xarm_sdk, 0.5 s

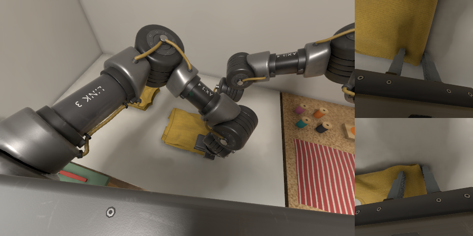R 493 -110 21, 0 9 -100, -21 -97 -9, 36. L 357 -84 20, 24 4 -97, -20 -98 -8, 36. Base. Head 6 57. Camera 120 8 604, 54 6 -84, 10 -99 0
right.set_servo_cartesian([492.9, -109.5, 20.7, -174.8, 0.9, -11.8])
right.set_gripper_position(277)
left.set_servo_cartesian([357.0, -83.7, 19.5, -175.1, -12.9, -12.4])
left.set_gripper_position(278)
base.move(0.0, 0.0, 0.0)
head.move(6.0, 57.0)

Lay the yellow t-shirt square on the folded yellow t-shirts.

right.set_servo_cartesian([492.0, -110.6, 20.4, -175.1, 0.8, -11.9])
right.set_gripper_position(246)
left.set_servo_cartesian([357.2, -85.0, 19.4, -175.1, -12.9, -12.4])
left.set_gripper_position(232)
